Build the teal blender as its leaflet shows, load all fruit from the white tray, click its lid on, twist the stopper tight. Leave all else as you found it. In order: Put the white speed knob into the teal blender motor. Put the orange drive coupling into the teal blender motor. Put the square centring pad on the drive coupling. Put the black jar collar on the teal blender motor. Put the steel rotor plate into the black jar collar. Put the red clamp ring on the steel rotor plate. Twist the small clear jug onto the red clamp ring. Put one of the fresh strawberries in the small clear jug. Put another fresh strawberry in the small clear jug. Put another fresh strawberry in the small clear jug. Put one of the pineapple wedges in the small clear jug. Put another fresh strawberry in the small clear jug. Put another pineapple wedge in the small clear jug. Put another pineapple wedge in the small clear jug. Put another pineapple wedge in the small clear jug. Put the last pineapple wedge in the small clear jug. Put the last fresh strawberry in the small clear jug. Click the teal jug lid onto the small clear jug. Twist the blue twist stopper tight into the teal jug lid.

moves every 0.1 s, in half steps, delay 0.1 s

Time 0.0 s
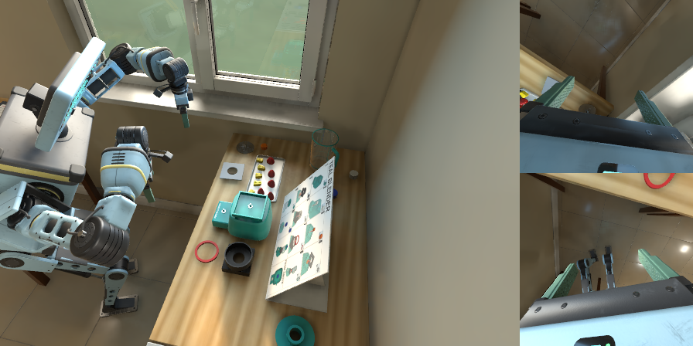C548 R415711418500600500523500403110e413669342 L429710511499600500476500597110e368668555

hold
L494496489
L487488473
L475478449
L467468429
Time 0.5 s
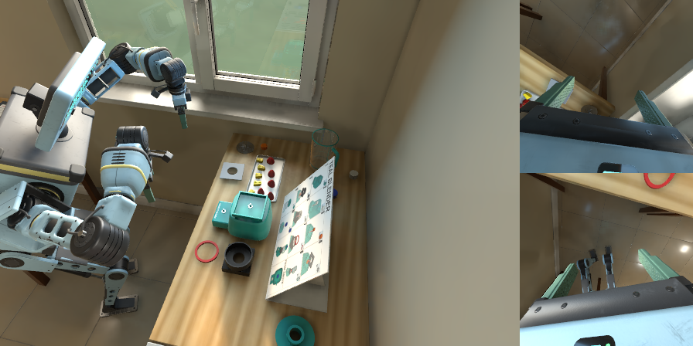C548 R415711419500600500523500403110e413669342 L427708507499600500475500597110e368667555

L462464419
L462464419e509466465
L467468429500500500500e506466466
L475478449
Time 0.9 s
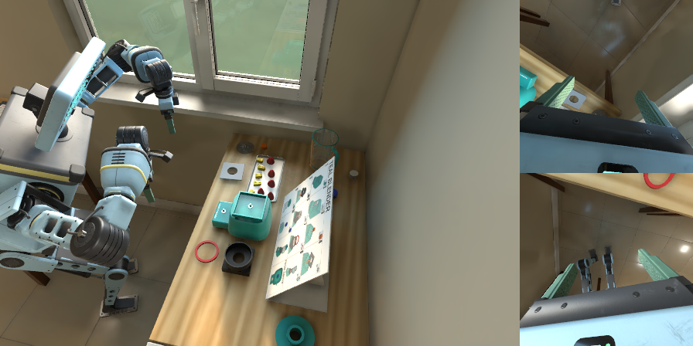C548 R415711418500600500523500403110e413669342 L419700490500600500475500597110e370661548

L485488471
hold
hold
hold
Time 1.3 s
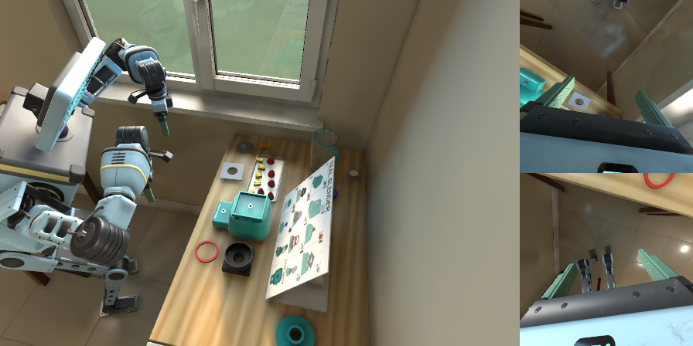C548 R415711418500600500523500403110e413669342 L416698485500600500475500597110e371657544

hold
R500502500e500498500 L501502498e499496502
Re500494500 Le500494503
Re500490497 L500502500e500492503
Re500488497 Le499488504
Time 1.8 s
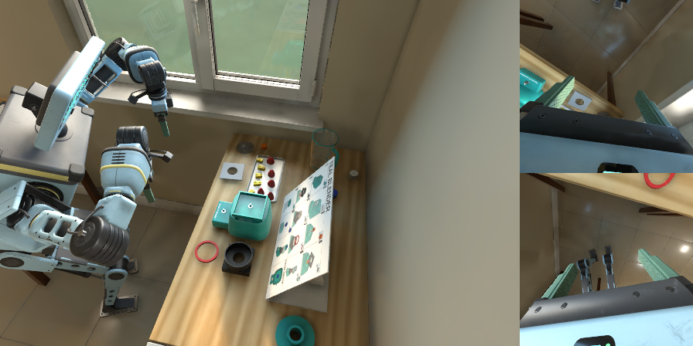C548 R415711419500600500523500403110e413668342 L417698485500600500475500597110e371657544

R500502500e500486497 Le499486504
Re500482497 Le499482504
Re500482497 Le499482504
Re500480497 L502502501e499480504
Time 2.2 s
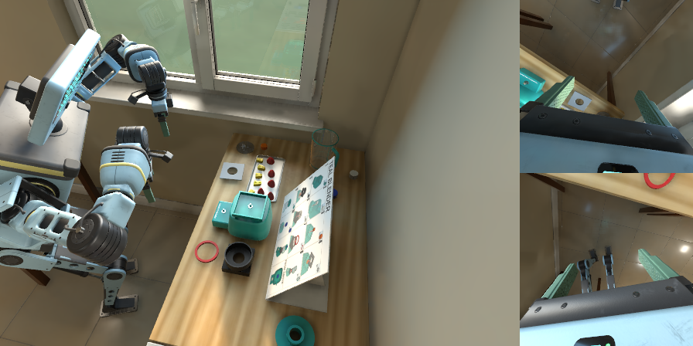C548 R415711419500600500523500403110e413665342 L416698485499600500475500597110e371653545

R500502500e498478499 Le499478504
Re498476499 Le499476504
Re498476499 Le500476503
Re498474499 Le499474502
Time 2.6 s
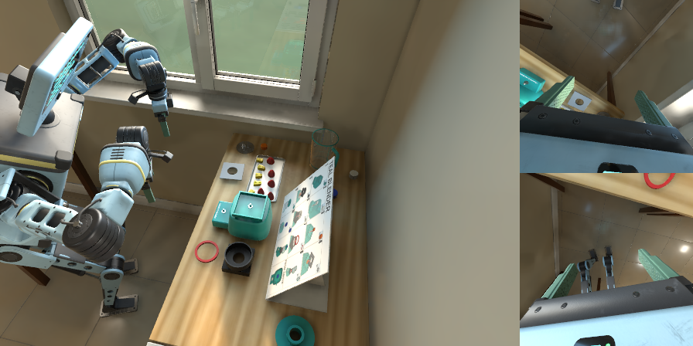C548 R415712419500600500523500403110e412660341 L417698485499600500475500597110e371649546

Re497472500 Le497472500
Re497474500 Le497474500
R500500500e497474500 Le498476499
Re496472502 L501500498e497474497
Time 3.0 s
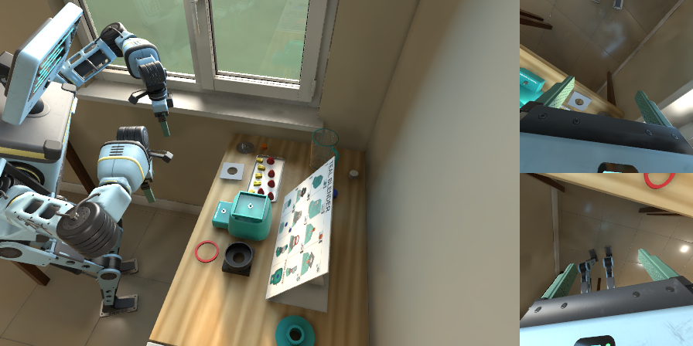C548 R415712418500600499523499403110e412654341 L416698485499600500475500597110e371643546

Re496476502 Le497476497
R500498500e496478502 L500500500e497478497
Re496478502 Le497480497
Re496484502 L500498500e497484497
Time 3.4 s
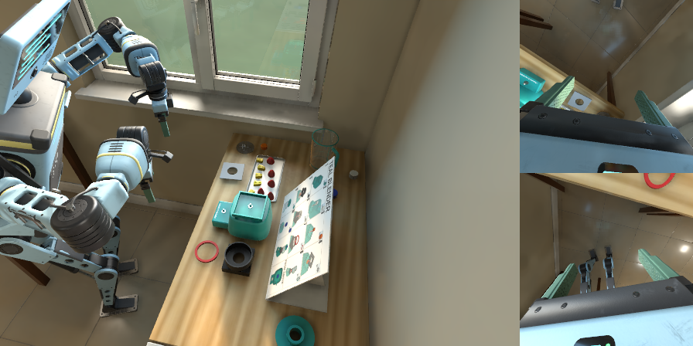C548 R415711418500600500524500403110e411648342 L416698485499600500475500597110e370637545

R500498500 Le497486497
L501496498500500497500
R500500500 L500500500
hold
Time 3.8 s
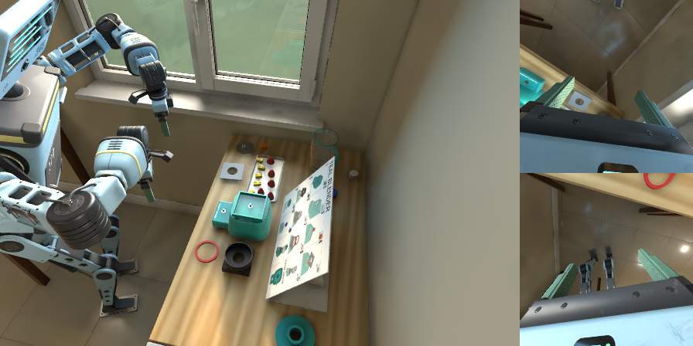C548 R415711418500600499523500403110e410646342 L417698485500600500475500597110e370635544

L500496500500500500500
L500498500
hold
hold
B505500496
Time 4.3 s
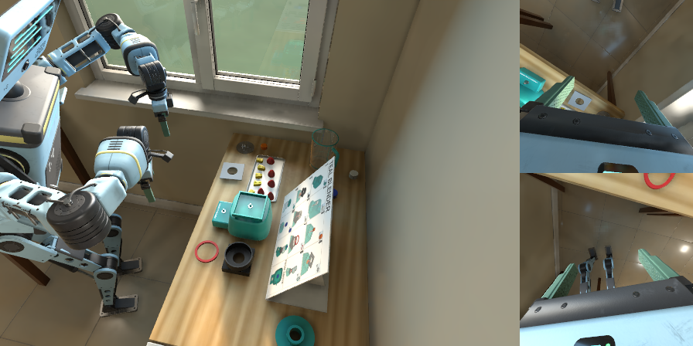C548 R415711419500600500524500403110e410646342 L417698485500600500475500597110e370635545

B513499488
B522498480
B531496472
B539495465
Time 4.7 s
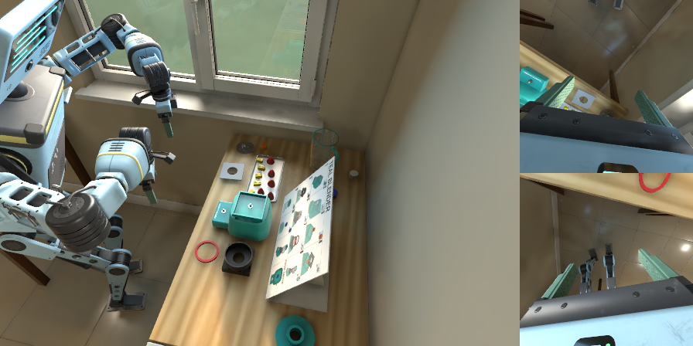C548 R419711416500600500520499402110e412646339 L423698482500600500479500598110e378635543

B546495458
B552494452
B558493447
B562492443
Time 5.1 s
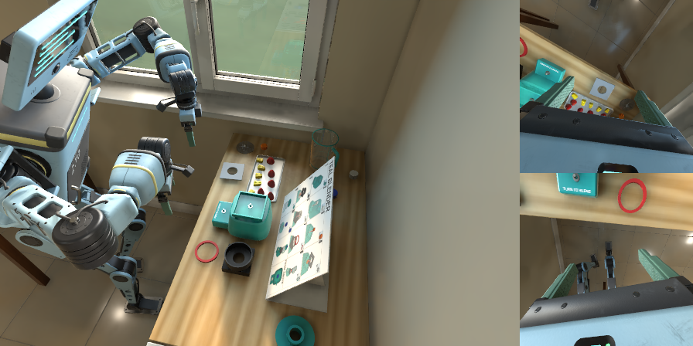C548 R436711404500600499508499400110e419646329 L447698469500600500491500600110e411635536

B565491440
B567490438
B567490438
B567491439
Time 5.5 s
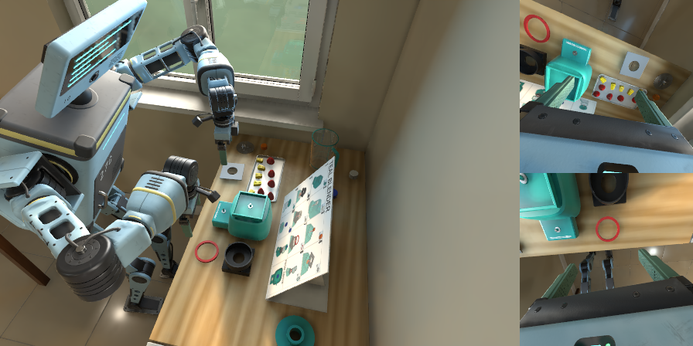C548 R455711386500600500492499400110e427646313 L477698449500600500507500600110e456635517

B565491440
B563491442
B558492446
B553493451
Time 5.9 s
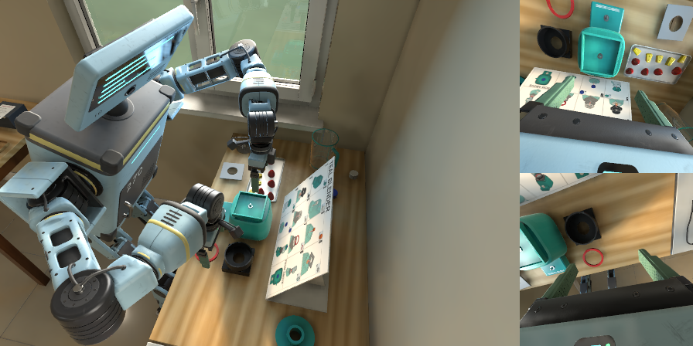C548 R475711359500600500471500404110e431646295 L509698415500600500528500596110e498635490

B547495457
B540496463
B532497470
B524497478
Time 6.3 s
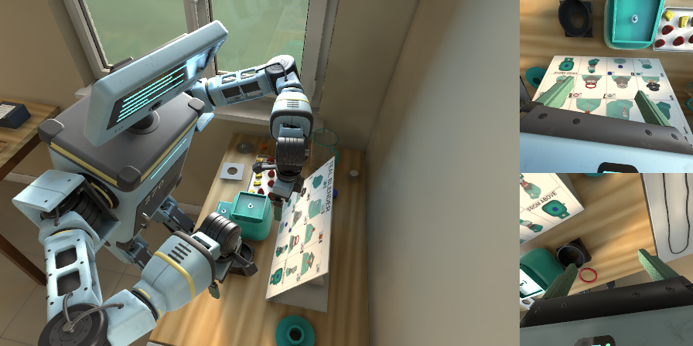C548 R484711339500600500459500409110e433646282 L526698390500600500540500591110e526635466

B515498486
B506499494
hold
hold
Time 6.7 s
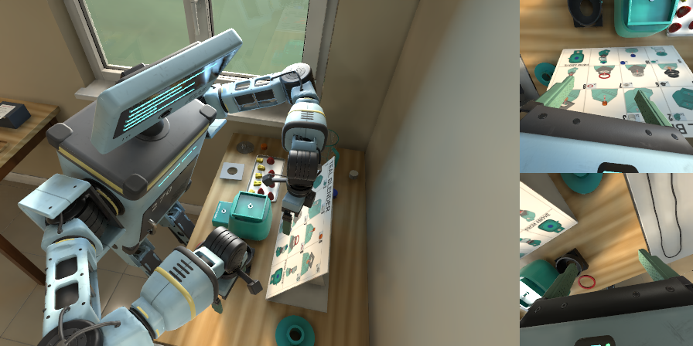C548 R487711331500600500454500411110e432646277 L531698380500600500545500589110e534635457

hold
hold
L503478500500496500460
L503452505500492500460
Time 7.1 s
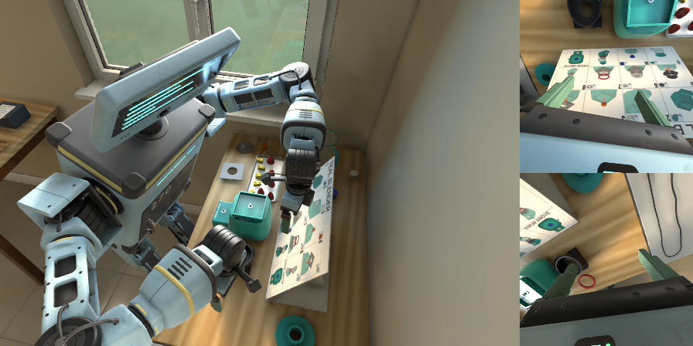C548 R486711332500600500454500411110e432646277 L530698381500600500545500589110e534635457

L509424514500486500460
L519410524500482500461
L534412540500480500500e486462538
L547430556502480501500e488472550
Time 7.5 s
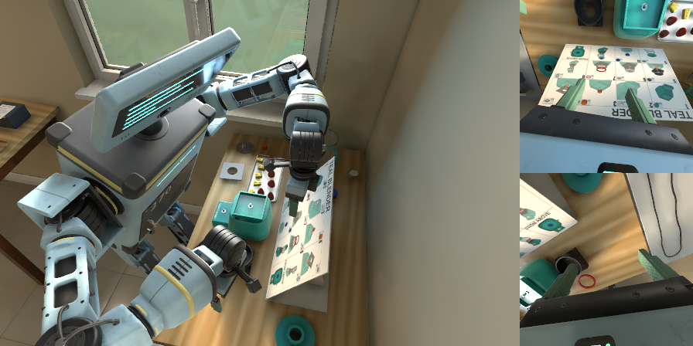C548 R486711332500600500454500411110e432646277 L533683384500600500536500593066e532629460

L560452571500480500500e494490559
L569476579500482500500e497504564
L572498581500482500500e499514565
L572514581500480500500e499520562
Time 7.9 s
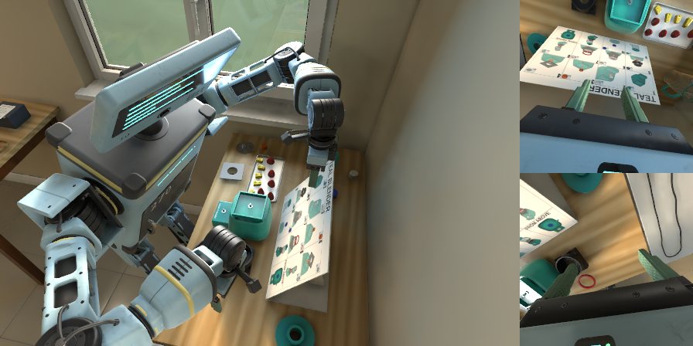C548 R486711332500600500454500411110e432646277 L545672398500600500521500598056e530626473

L571526583500480500500
L568534580501480498500
L568540577501480498500
L568546575500480500500e497526540
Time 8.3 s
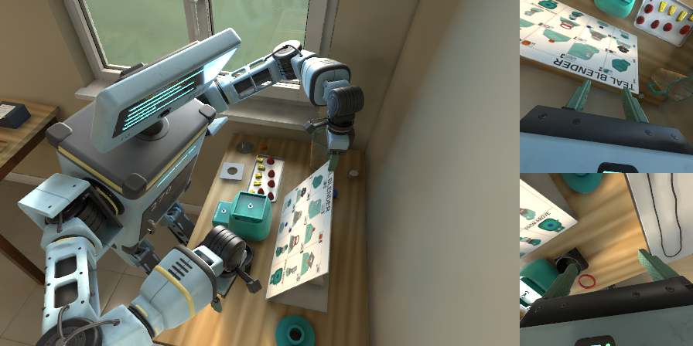C548 R486711332500600500454500411110e432646277 L560677416500600499507501600056e530631486

L566550573500480500500
L563552573501480498500
L562558572501480498500
L560560571500480500500
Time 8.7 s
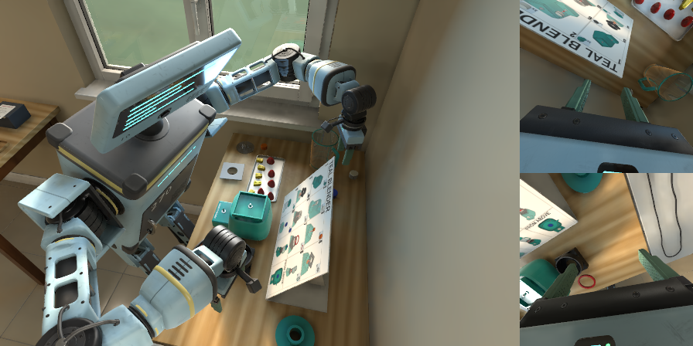C548 R486711332500600500454500411110e432646277 L575688433500600500491500600056e529638495

L559562567500482500500e501526514
L559566567500480500500e501522508
L558568564500480500500
L557572563501482498500
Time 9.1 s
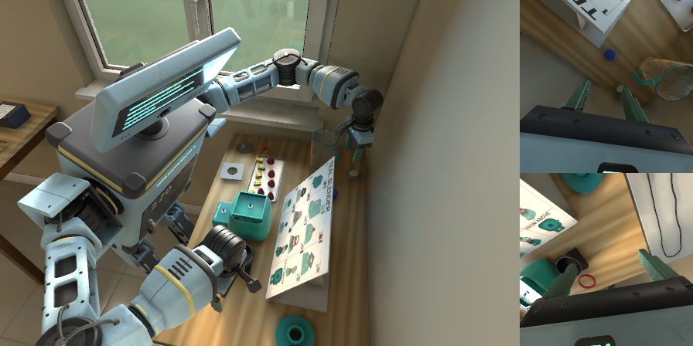C548 R486711332500600500454500411110e432646277 L588701448499600500476500597056e530645498

L553578561501480498500
L552576559500480497500
L549582556500480500500
L546586551500480500500
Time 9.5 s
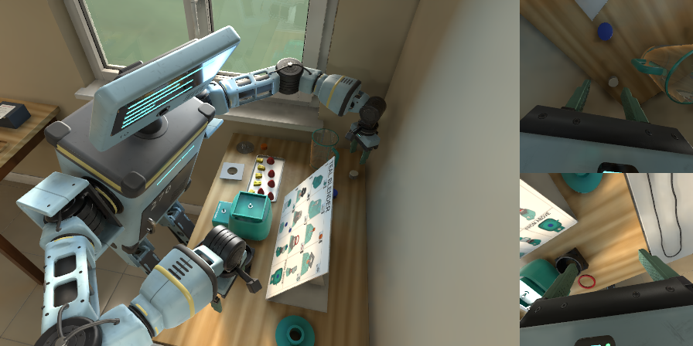C548 R486711332500600500454500411110e432645277 L600718462500600500462500592056e532653496

L540588543500482497500
L532586533500484497500
L521572521500486500500
L511552509500490500500e509530468
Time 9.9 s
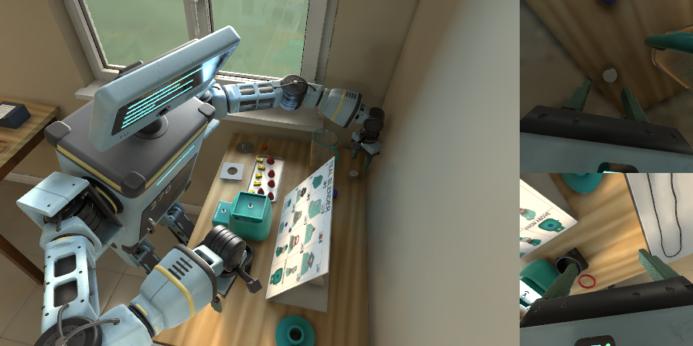C548 R486711332500600500454499411110e432645277 L608737473500600500449500586056e535665488

L508538507e508520472
hold
hold
hold
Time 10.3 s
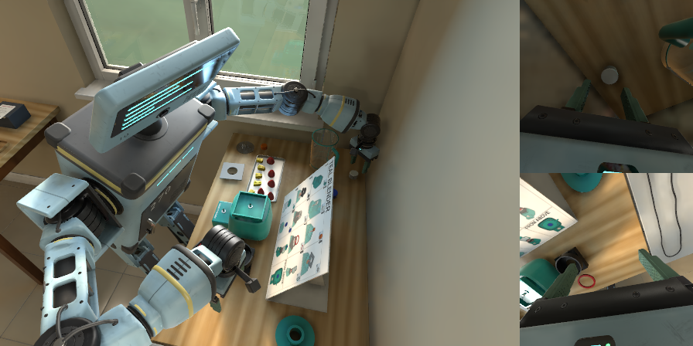C548 R486711332500600500454500411110e432646277 L609744474503600499447502585056e535668487

hold
hold
L498516496
L491532495502498507500
L487550494
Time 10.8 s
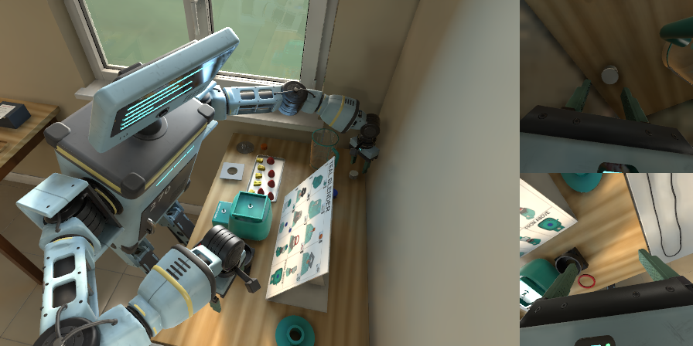C548 R486711332500600500454500411110e432646277 L609744474504600499447503585056e535668487

L488548495500500506500
L490538499
L496524502
L500514500
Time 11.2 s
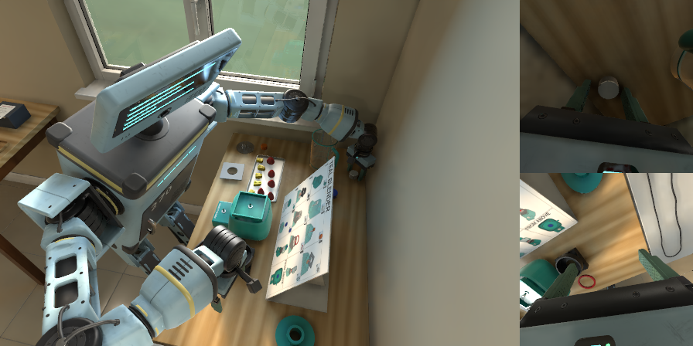C548 R486711331500600500454500411110e433646277 L607755474500600500447500585056e535674484

hold
L500500500
L499498502500500500465
hold
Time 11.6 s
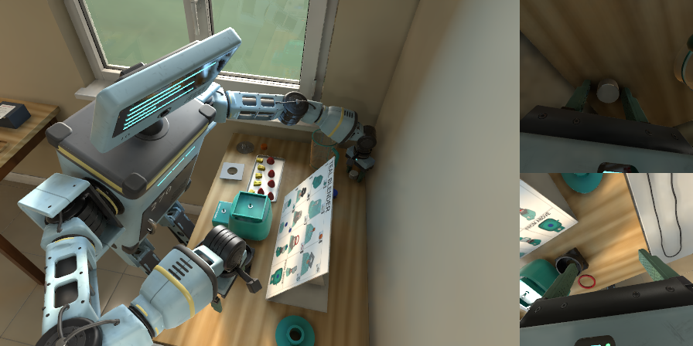C548 R486711332500600500454500411110e432646277 L607757474500600500447500585056e535676482

hold
hold
hold
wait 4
L500482500
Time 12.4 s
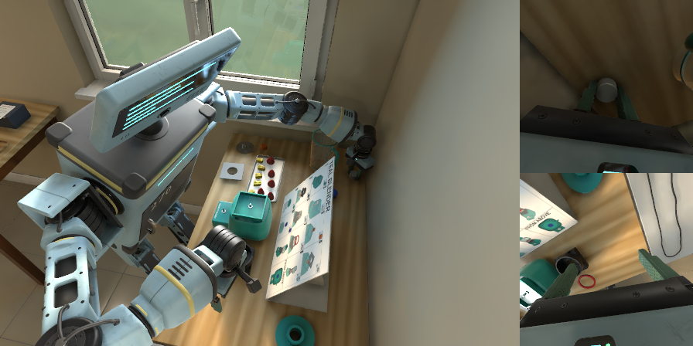C548 R486711332500600500454500411110e432646277 L607756474500600500447500585035e535676483

L499460502
L497434500
L494414495e495442536
L491400489e494438534
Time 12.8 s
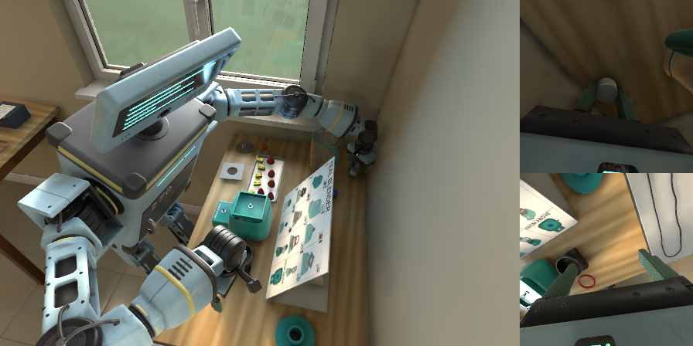C548 R486711332500600500454500411110e432646277 L607748474500600500447500585035e535670488

L482396484e488438538
L469400481
L456406480
L439416479500500500500
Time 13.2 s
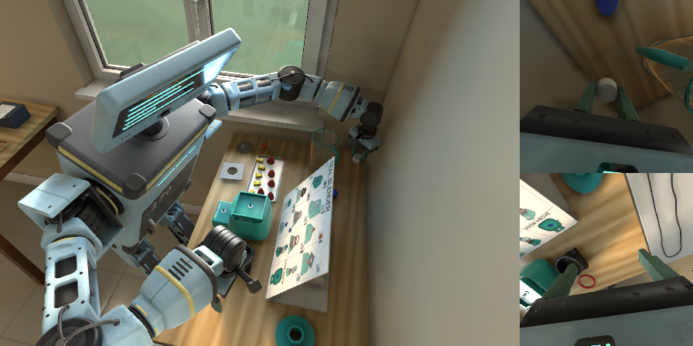C548 R486711331500600500454500411110e432646277 L603726470500600500447500585035e532656497

L423430478
L412450476
L403464474e465486552
L399478470
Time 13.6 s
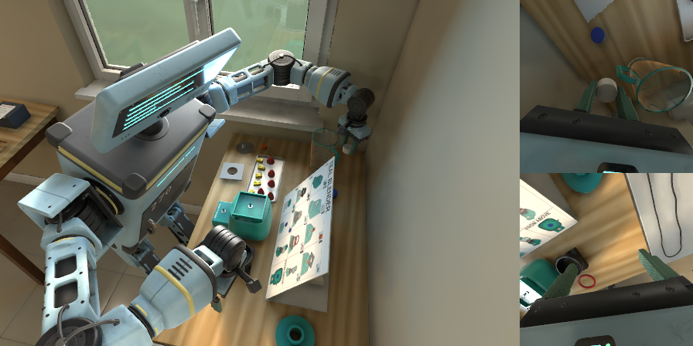C548 R486711332500600500454500411110e432646277 L589712466501600500447501585035e524650510

L397488466
L398498459
L399504455
L404510449
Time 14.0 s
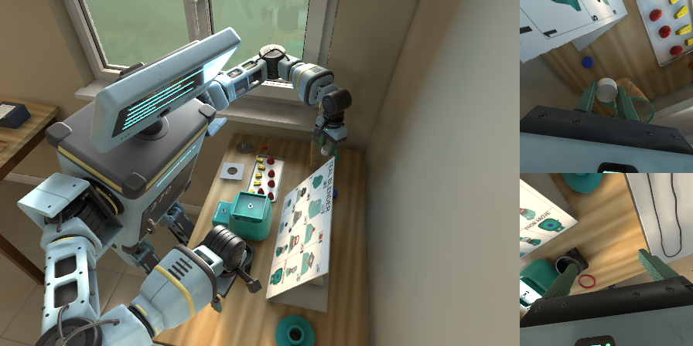C548 R486711332500600500454500411110e432646277 L564707458501600500447501585035e517650519

L409514443e508494491
L413516435e518488479
L416518429e527486465
L423524428e535484451
